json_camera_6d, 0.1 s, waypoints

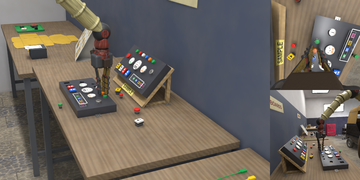R -155 -1 1636, -2 92 38, -79 22 -58, 18. Camera 1545, 2 -92 -38
{"arm": {"position": [-0.155, -0.001, 1.636], "rotation": [0.619, 0.314, -0.720, -0.785, 0.220, -0.578], "gripper": 0.018}}

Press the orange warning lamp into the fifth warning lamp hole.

{"arm": {"position": [-0.157, 0.015, 1.642], "rotation": [0.617, 0.312, -0.722, -0.787, 0.220, -0.577], "gripper": 0.000}}
